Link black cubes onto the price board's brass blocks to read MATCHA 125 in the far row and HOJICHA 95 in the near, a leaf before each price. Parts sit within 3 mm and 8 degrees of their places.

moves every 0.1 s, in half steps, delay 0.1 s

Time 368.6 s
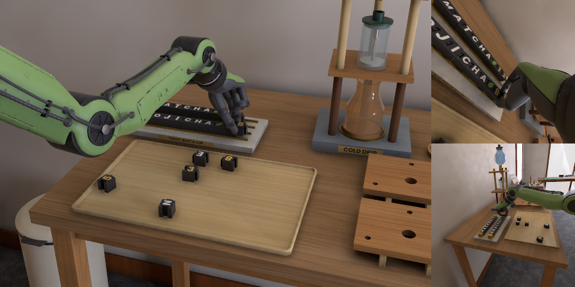C530 R510642517535593489530500595010t515529624i515562626m507545563r490543556e448601439

R498510499
R498508499t502511497i502489496
Rt500502499i500497499
R500502500t500499500i500501500
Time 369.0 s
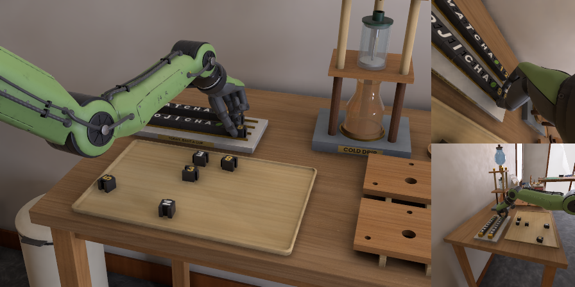C530 R510644517535593489530500595010t515529624i515563626m507545563r490543556e447602439

Rt500498500i500502500
Rt500497500i500503500
Rt500495500i500506500m500500501r500500501
Rm500499505r500499505
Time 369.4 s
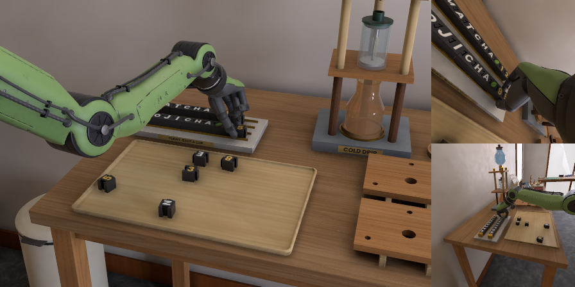C530 R510644517535593489530500595014t515526624i515566626m507545563r490543556e447601439

Rt500499500m499500506r500497506
Rm499500506r500498507
Rm499500506r500499505
Rm500500502
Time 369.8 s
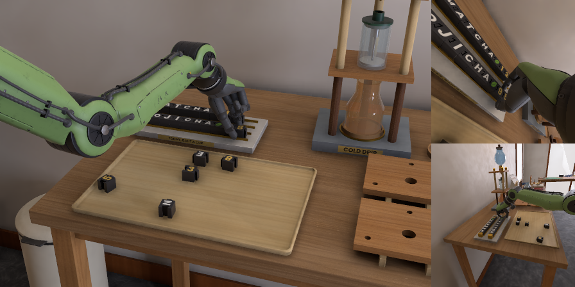C530 R510644517535593489530500595019t515524624i515571626m506544570r490540563e447602439

Rm500500502r500500502
Rm500500502
Rm500500502
Rm500500502
R500494500
R498476499500502500500
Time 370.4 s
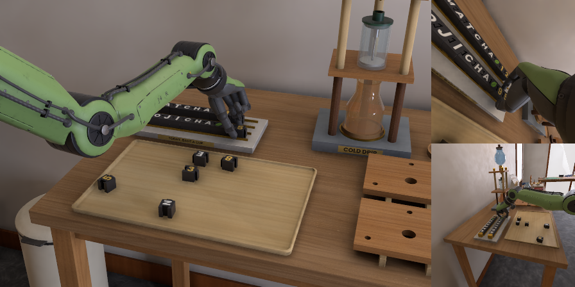C530 R510644517535593489530500595018t515524624i515571626m506544574r490540566e447601439

R493460493500504503500
R478458472504512508500
R460464449505520514500
R449474434507526517500
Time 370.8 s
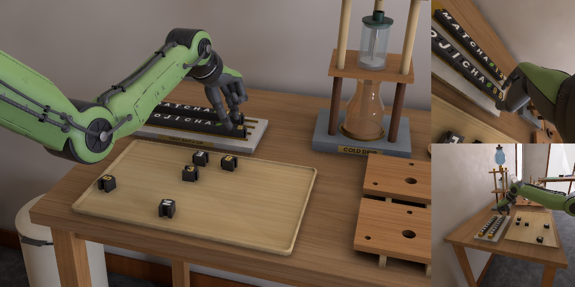C530 R507637513530595489536500593018t515524624i515571626m506544574r490540566e447603437

R446480428509530519500
R445484426509532519500
R444484424509532519500
R442486426510534517500
